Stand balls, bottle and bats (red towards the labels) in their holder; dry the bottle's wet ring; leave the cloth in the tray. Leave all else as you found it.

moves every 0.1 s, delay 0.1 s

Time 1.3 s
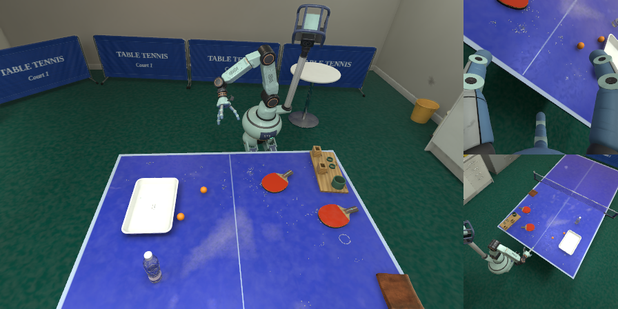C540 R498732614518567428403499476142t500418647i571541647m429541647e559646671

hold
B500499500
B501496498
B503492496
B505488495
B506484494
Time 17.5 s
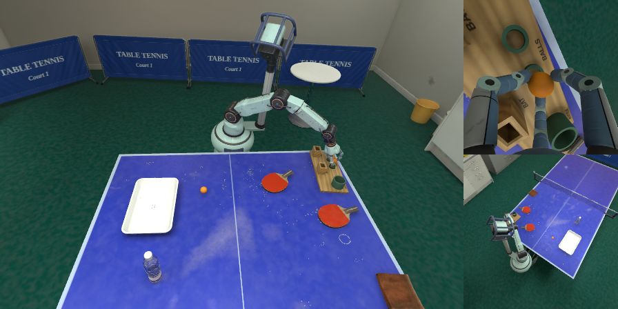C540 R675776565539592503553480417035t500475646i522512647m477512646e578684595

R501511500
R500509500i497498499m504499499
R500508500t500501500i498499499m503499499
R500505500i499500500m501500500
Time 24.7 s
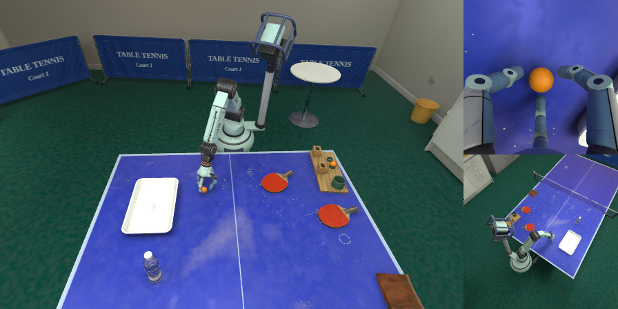C540 R466785510489594469403484484058t500463646i532518647m468518647e497662581

hold
hold
R500501500t500505500i494497500m505497500
Rt500512500i489494500m510494500
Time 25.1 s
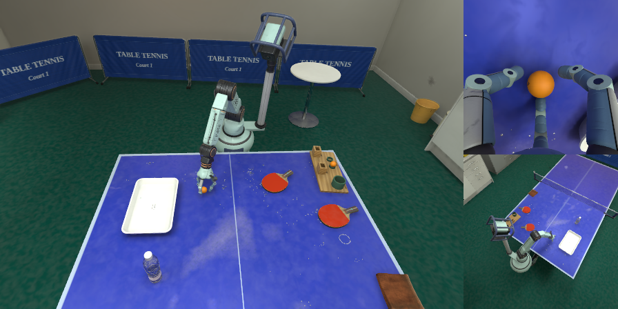C540 R466788509489594469403483484058t500463646i532518647m468518647e496663579

Rm510494500
Rt500502500i496498499m503498499
Rt500502499i495497498m504498498
Rt500503499m504498499
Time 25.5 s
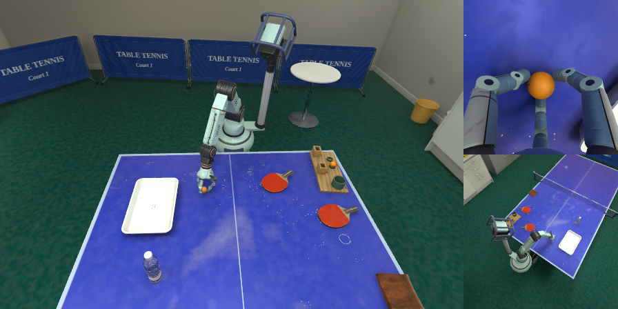C540 R466788509489594469403484484038t500473647i523514647m477513646e496663579

hold
hold
hold
R501491500i497498499
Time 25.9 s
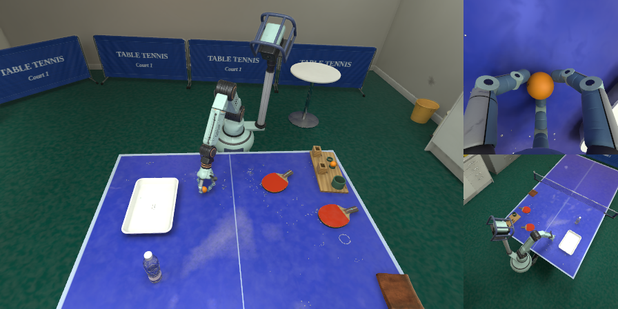C540 R466788509489594469403484484036t500474646i522513646m478513646e496663579

R503482501
R510476503500498500500
R518475504501496499500
R532481504502494499500
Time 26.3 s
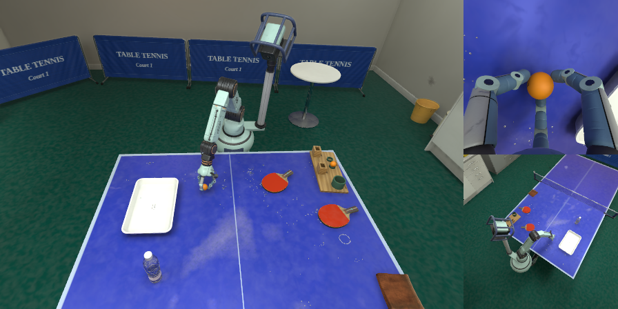C540 R468782509489594468403483483035t500474646i521513646m478513646e498660583

R545488504503491499500
R552492501502489498500
R554494499502488498500
R554495496501488498500
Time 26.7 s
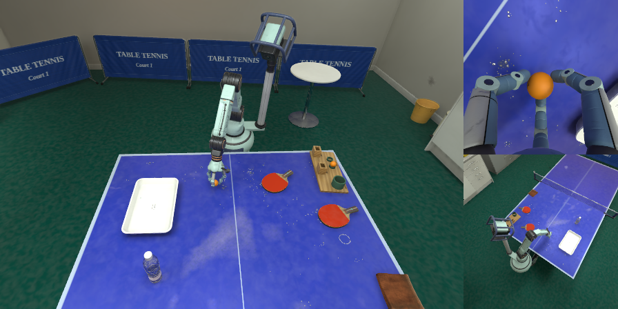C540 R485775511495595470406486471035t500474646i521513646m478513646e505655589

R555495495500488498500
R554495495500488498500
R553495495500488499500
R554495496500487499500
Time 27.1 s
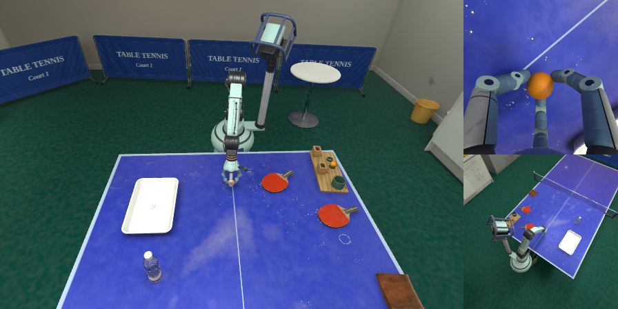C540 R509773510501596471412487454034t500474646i521513646m478513646e511654590

R553495498500488498500
R554495500500488498500
R554495502500488498500
R554495505500488498500
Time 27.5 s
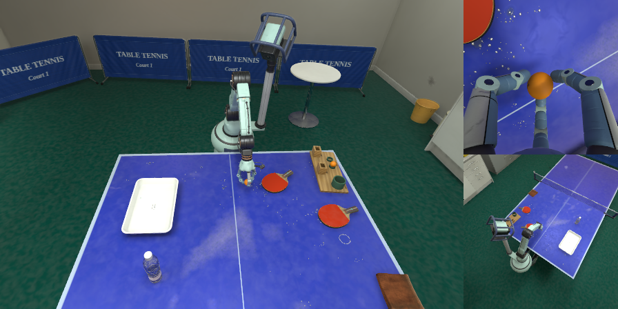C540 R532771509508596472422488439034t500474646i521513646m479513646e517654591

R554495507500488499500
R552495510500488499500
R552495513500488498500
R552496516500488498500
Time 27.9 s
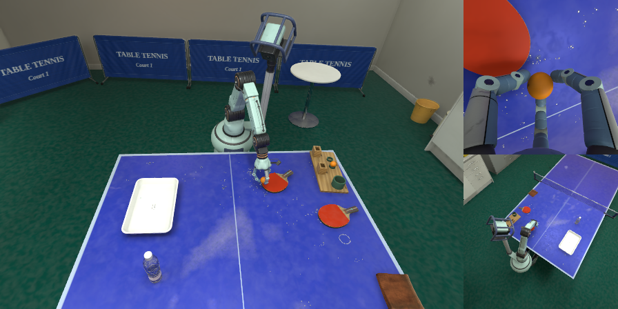C540 R556769512514596474434489426034t500474646i521513646m479513646e523654591

R551496518500488499500
R550495521500488499500
R548495523501488499500
R547496526501488499500
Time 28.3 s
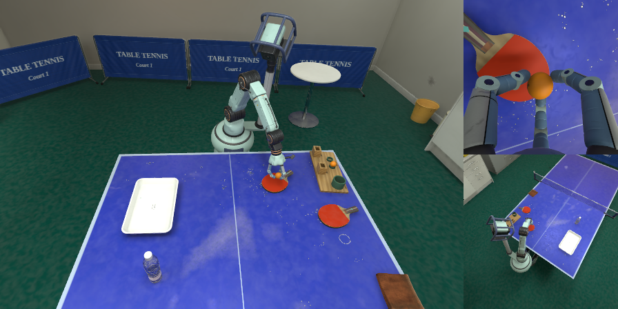C540 R578767521519595476448489415034t500474646i521513646m479513646e529654593

R546496528500488500500
R544496530500489500500
R544496532501489499500
R543496534501488499500
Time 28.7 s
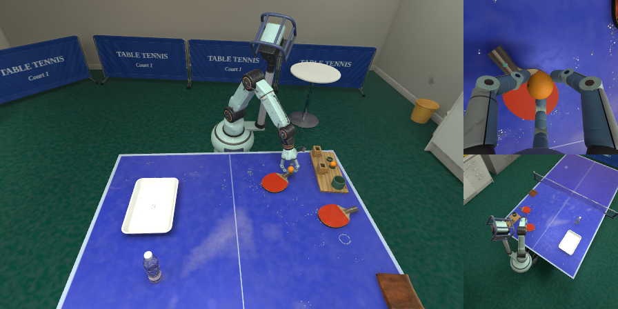C540 R598765533522595480464490407034t500474646i521513646m479513646e535654595

R541497535500488500500
R540497536500488500500
R539497536500489500500
R540498536500489499500
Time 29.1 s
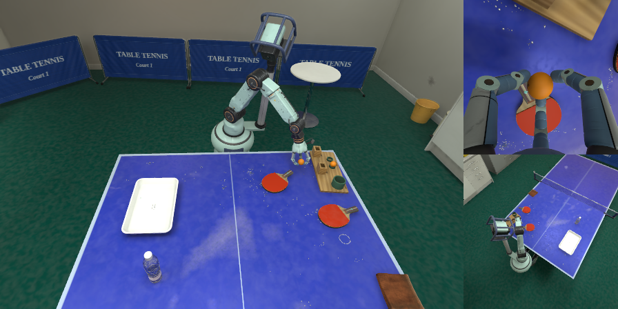C540 R616764548525596485481490402034t500474646i521513646m479513646e542655599

R540499536499489499500
R542499535499489499500
R544499533499489499500
R545501529499491499500
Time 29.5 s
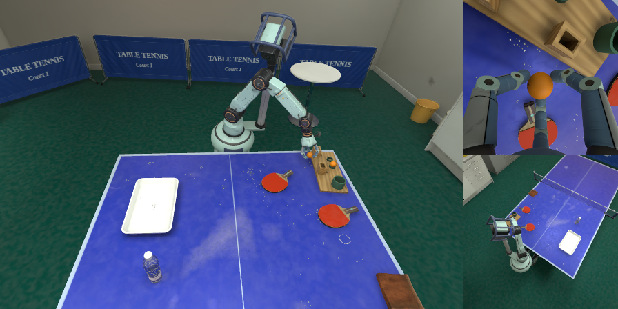C540 R631763562528595487495488401034t500474646i521513646m479513646e550657602

R546502525498492498500
R548503522497493497500
R549504520497494497500
R546504517498495497500
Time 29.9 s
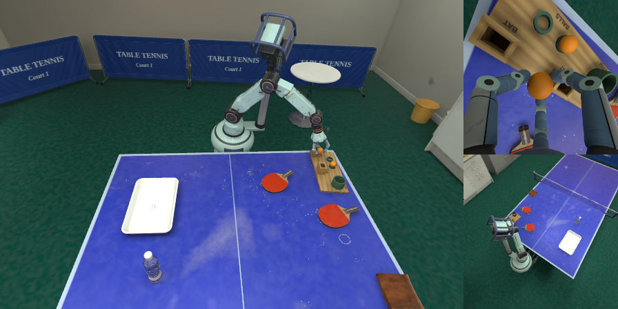C540 R654763576531594488509485402034t500474646i521513646m479513646e562662605

R540504514498496497500
R528503509498497497500
R517502505499498498500
R509500503
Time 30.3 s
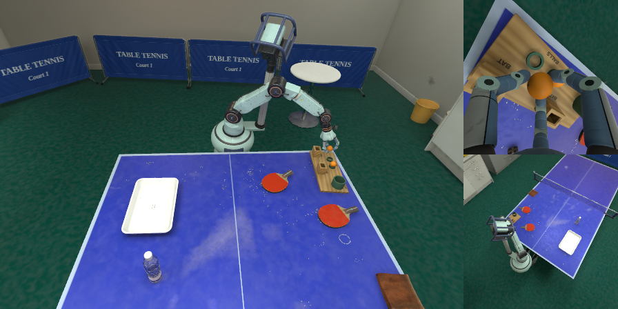C540 R671765582535593487515481403034t500474646i521513646m479513646e573670607

hold
R501500501500500499500
R500500500
hold
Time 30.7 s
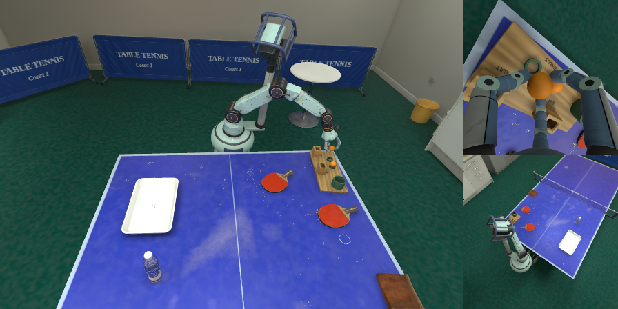C540 R673765583536593488515481403034t500474646i521513646m479513646e574671608

hold
R502507499
R503515498
R505522497
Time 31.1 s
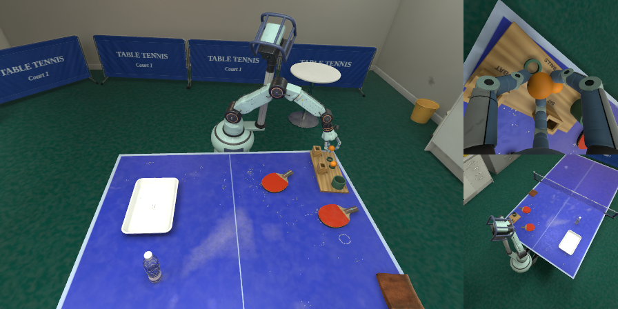C540 R674766583536592488515481403034t500474646i521513646m479513646e575672608

R505525497
R504522497
R503517498
R502513499
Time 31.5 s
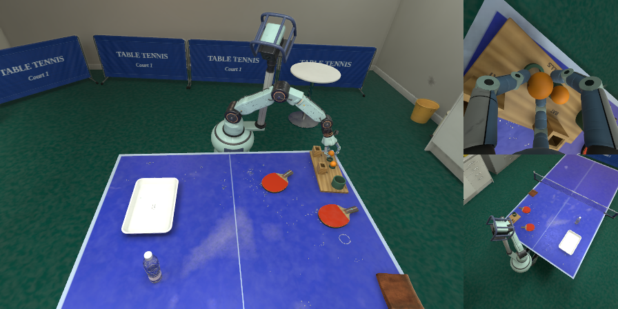C540 R676775582536592488515481403034t500474646i521513646m479513646e579677606

R500512499
R500510499
R500508500t500501500i498499500
Ri499500500m501499500
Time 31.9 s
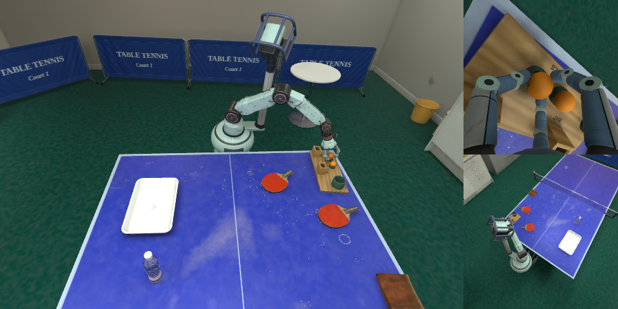C540 R676781581536592488515481403034t500474646i521513646m479513646e581680606

R500502500t500499500i501501500m499501500
Rt500497500i503502500m497502500
Rt500494500i505502500m495503500
Rt500490500i508504500m492504500
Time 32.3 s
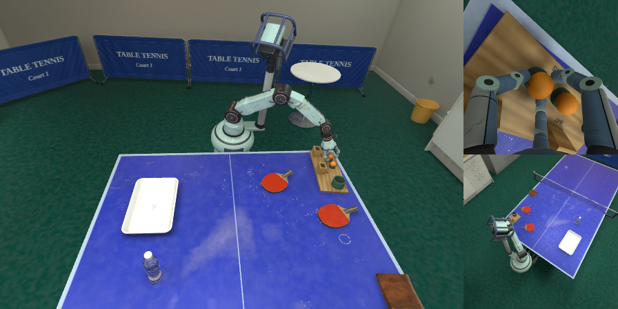C540 R676782581536592488515481403036t500473646i522513646m478513646e581680605

hold
Rt500496500
hold
Rt500501500
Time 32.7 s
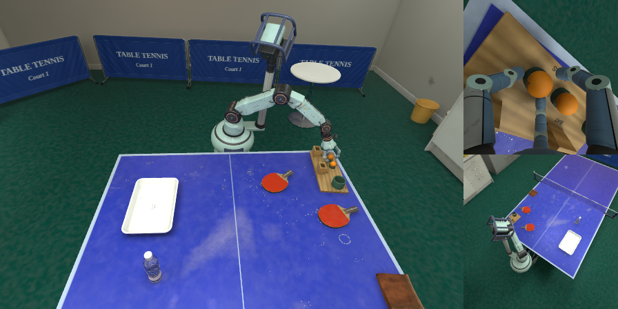C540 R676782581536592488515481403053t500464646i529517646m470517646e581680605

hold
hold
R498491501
R497481501t500493500i506503500m494503500
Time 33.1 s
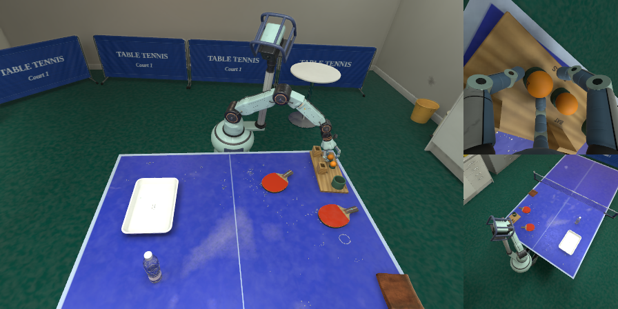C540 R676782581536592488515481403054t500465646i530517646m470517646e581680605

R494473501500501500500t500481500i517509500m484509500
R489468499501503500500t500471500i526515500m474515500
R481468495502508499500t500463500i532519500m468519500
R474472490504512498500t500471500i528516500m473516500
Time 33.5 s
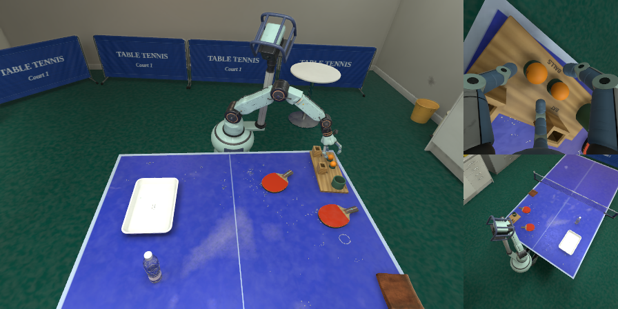C540 R674772582536592487513481403085t500448647i543525647m457525647e576674607

R468479486506515499500t500481499m482510499
R465486485506517499500
R465490484506518499500
R465491484506517500500
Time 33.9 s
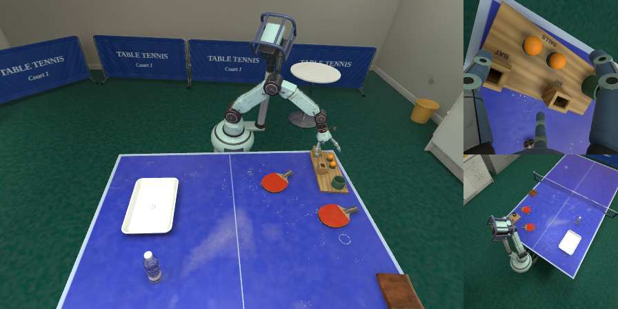C540 R660762576536592486491489401142t500418646i571541647m429541647e564664605

R465493484505517500500
R465494484505518499500
R466495484505518499500
R467496484505518499500
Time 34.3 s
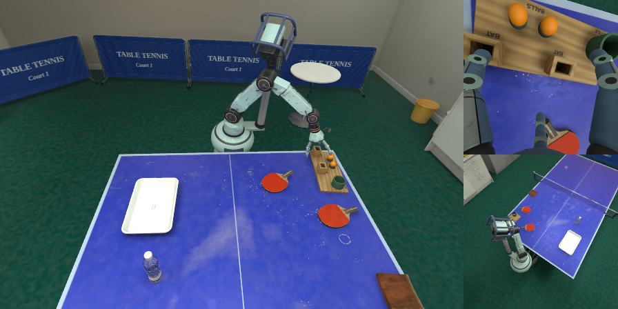C540 R645759569534593485465497406142t500417646i571541647m429541646e553657604

R468496484504518499500
R468497483504517499500
R469497483504517499500
R469497482504518499500
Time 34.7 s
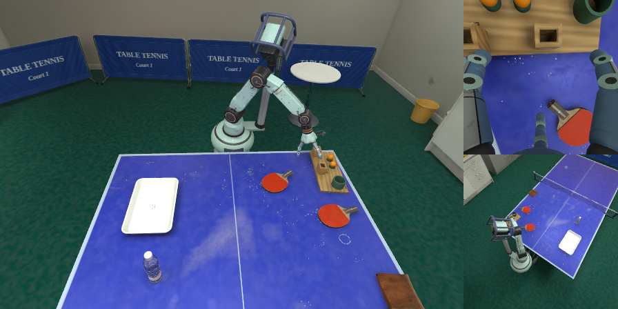C540 R631757562531593482442504419142t500417646i571541647m428541646e544653604

R470498483504518498500
R470499483504518498500
R470499483503518499500
R470499483503518499500
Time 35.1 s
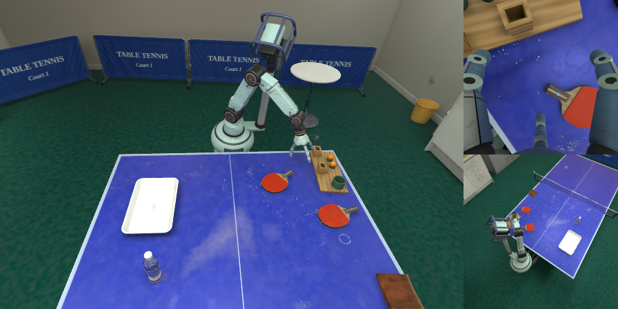C540 R619756555530593480424511436142t500417646i571541647m429541646e537651604

R470500484503518498500
R470500485503518498500
R470500485503518498500
R470501485502518498500
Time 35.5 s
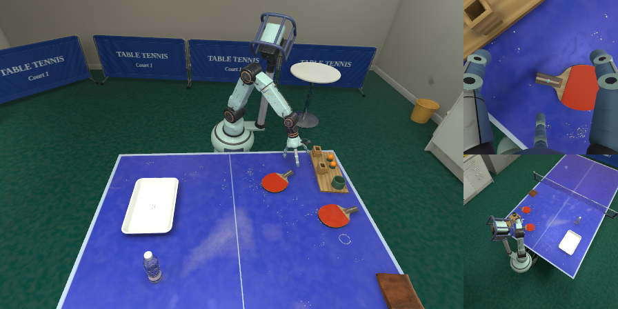C540 R604756547526594477409516462142t500417646i571541647m429541646e531649605

R470502486502518498500
R470502487503518499500
R469503488503518499500
R469504488502518498500
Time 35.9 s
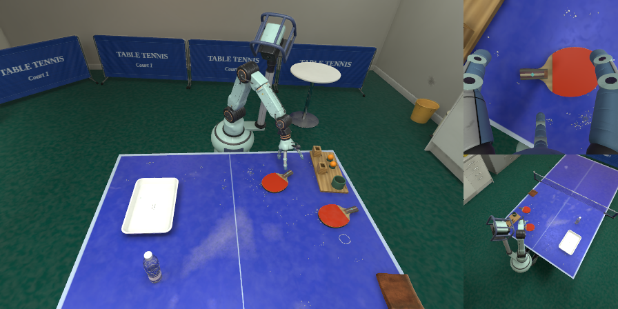C540 R591757540523594474403520489142t500417646i571541647m429541646e527648606

R469505490502518498500
R470507492503518499500
R473508494504516500500
R477509497503513500500
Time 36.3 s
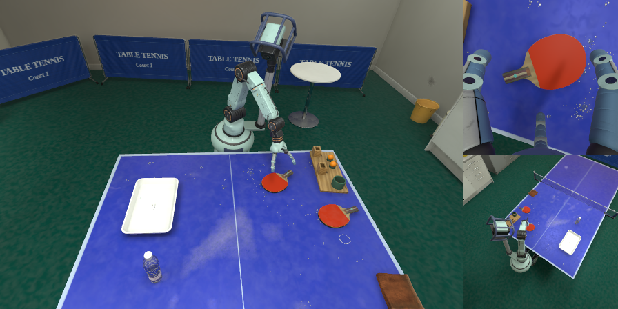C540 R577759535518594473404523517142t500417646i571541647m429541646e523647606

R484508499502510500500
R491505500502506500500
R495504500501503500500
hold
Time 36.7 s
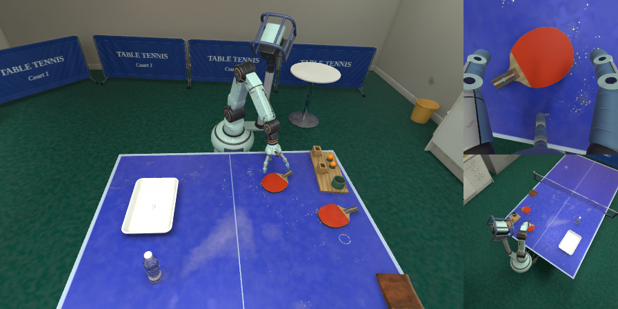C540 R570762535515595474408523532142t500417646i571541647m429541646e523647605

hold
hold
R500500500t500499499i501501499m499501499
Rt500492496i508505496m493505496
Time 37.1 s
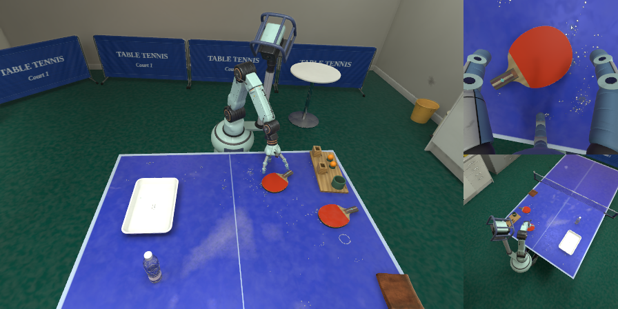C540 R569763535514595474408523533142t500417646i571541647m429541646e523647605

Rt500482489i516510489m484510489
Rt500477484i521512485m479512485
Rt500481484i518510485m482510485
Rt500489490
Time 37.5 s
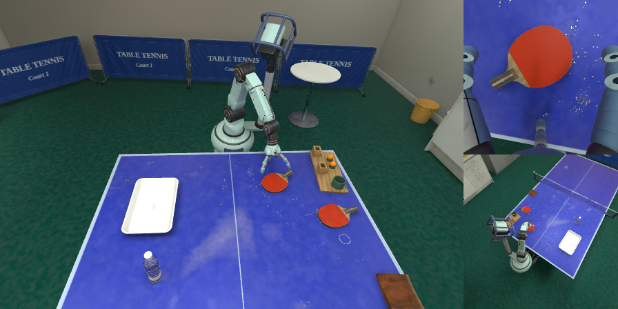C540 R569763535514595474408523533142t500402637i584549638m416549638e523647605

Rm495503495
hold
hold
R501506498503500502500t500511509i490494507m505497503
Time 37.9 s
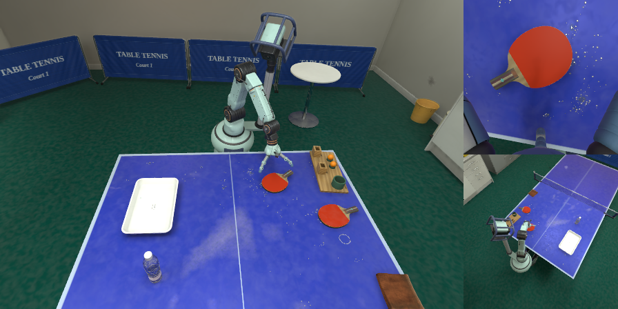C540 R569763535514595474408523533142t500391627i595555629m406554630e523647605

R503512495506501503500m507496505
R505520490508501504500t500501501i498499502m503499502
R506525488511500506500t500507504i489494507m513493508
R507528487512500506500t500502501i498499501m503498502
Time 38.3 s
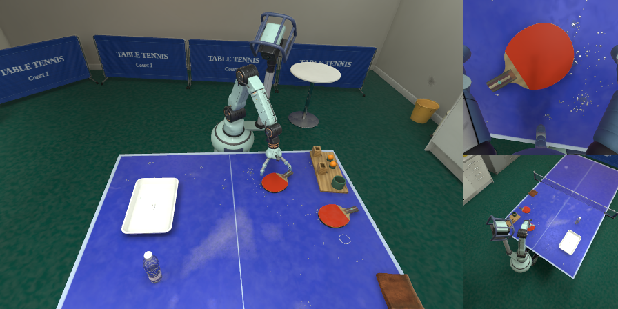C540 R570768533510598481408516535142t500400634i588550634m411552633e527651599

R506527488511500506500t500511507i487493508m511493508
R504523492508500504500t500500501i501501499m498501499
R503519495505500503500t500503502i493496504m507496504
R502516497t500497498i505503497m496502497
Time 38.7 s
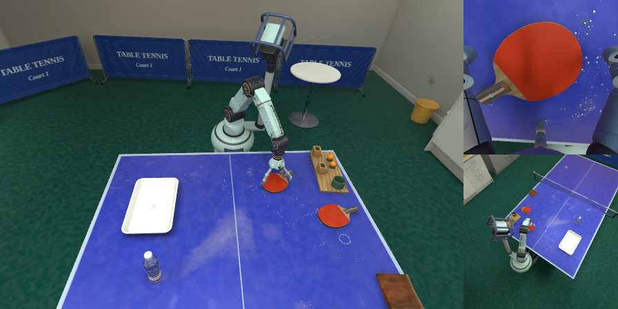C540 R573779528502600497407502537142t500405638i580546639m419547639e535661585

R501515498501500501500t500498499m497502498
R500514499
R500514500i502501498
R500513500
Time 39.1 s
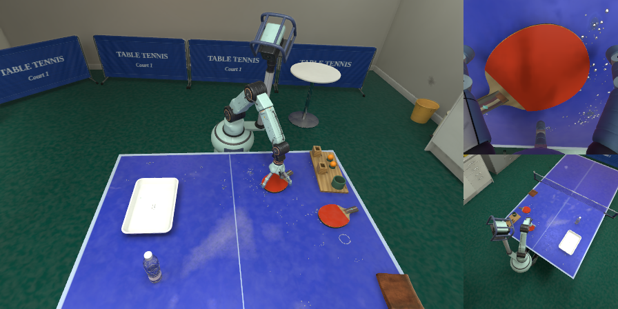C540 R573786527499600500407499537142t500402636i584549637m416549637e538665581

R500511500
R500507500
hold
hold
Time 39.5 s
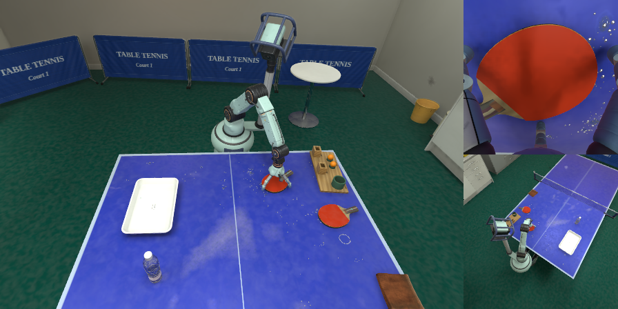C540 R573791527500600500407500537142t500402636i584549636m415549637e539667579

Rt500507505i496498504m506496505
Rt500513509i491495508m511493509
Rt500513508i490494508m511493508
Rt500511506i489493508m512493507
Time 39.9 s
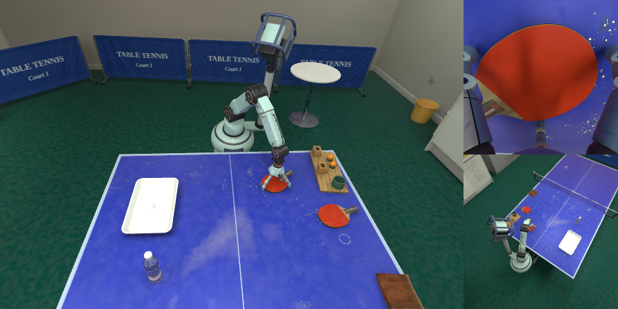C540 R573791527500600500407500537142t500408641i582547639m419546640e539667579

Rt500497498i488493505m509495503
Rt500500499i495497502m506496503
Rt500510503i484491506m517490506
Rt500522507i473486508m528485508
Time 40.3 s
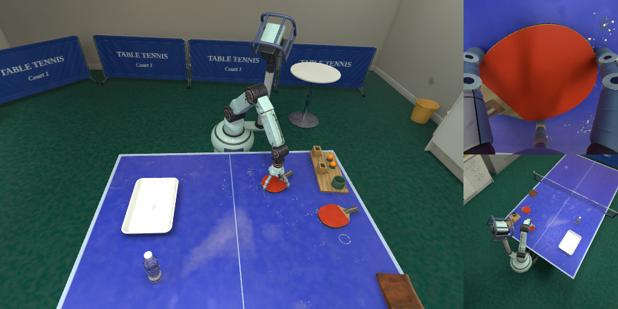C540 R573791527499600500407500537142t500411642i575542644m426542644e539667579

Rt500525507i468483508m533482508
hold
Rm532481507
hold
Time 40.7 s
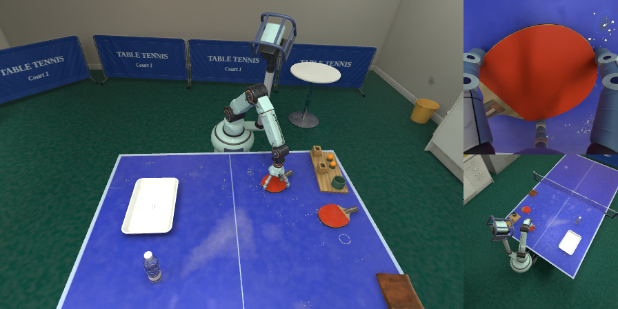C540 R573790527499600500407500537142t500414644i574542645m427542645e539667579

Rm531479507
R500499500
R500492500
R500483500
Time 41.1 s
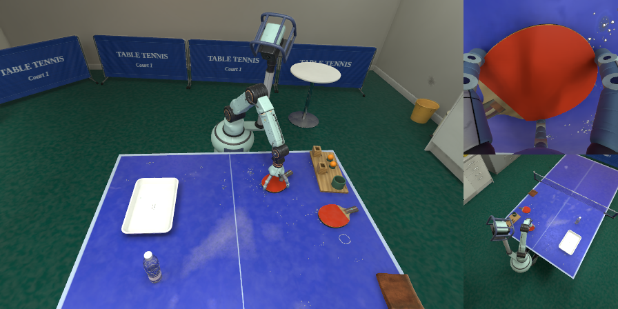C540 R573790527499600500407500537142t500414644i574542645m427542645e539667579

R500473498499499499500
R499466496497497498500
R497464493494494496500
R496465491491492495500i470483507m530479507
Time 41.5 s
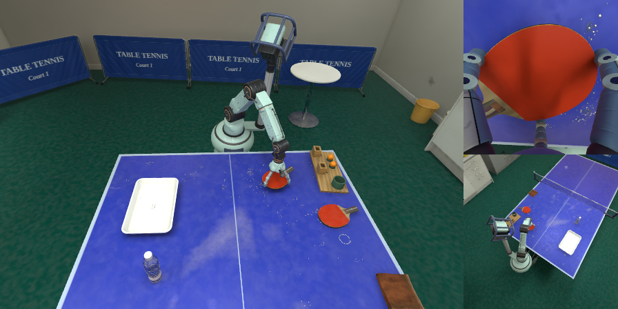C540 R573780527501600497406502535142t500414644i574542645m427542645e536662584

R495466489489490495500
R494467487487489495500
R494469486486489495500
R495469487486489496500
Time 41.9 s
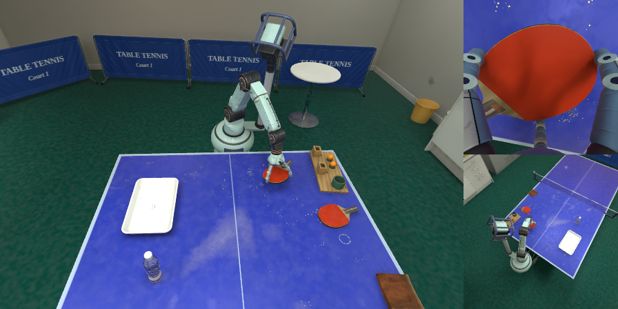C540 R571765521510598482403514520142t500414643i573542645m427542645e528654593

R495469487485489497500
R494470487485489498500i472483507
R495473488487491499500
R496477490488493499500m529479507
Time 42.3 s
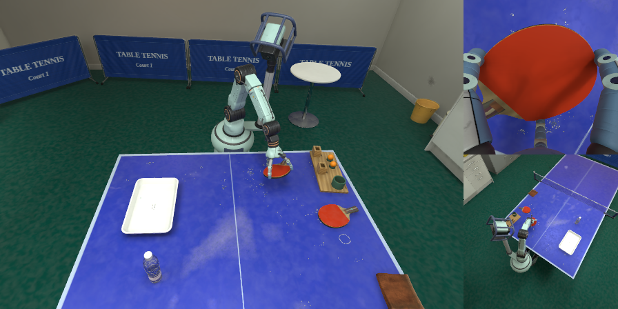C540 R569752515520591464402521499142t500414643i573542645m427541645e522648602

R497482492491494500500
R498488495494496500500
hold
Rt500525507i473483507
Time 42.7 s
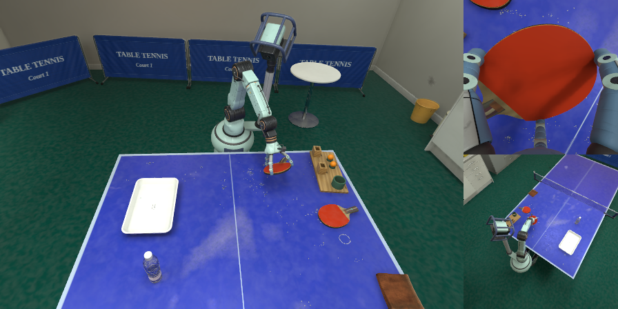C540 R568744511524585453403520487142t500413643i573542645m427541645e519646607

R500499500
hold
hold
hold
